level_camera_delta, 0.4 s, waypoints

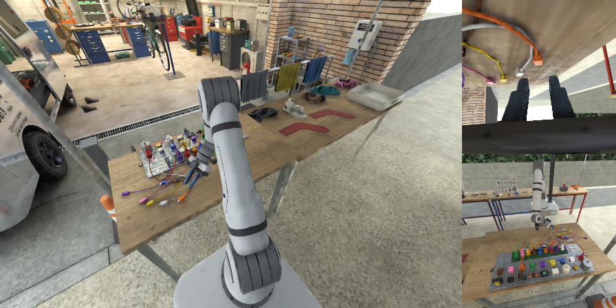R -198 642 462, -50 63 -60, 77 0 -64, 24. Base. Camera 708, 0 70 72, 100 0 0

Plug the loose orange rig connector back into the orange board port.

R470543463500498500500 B500500500
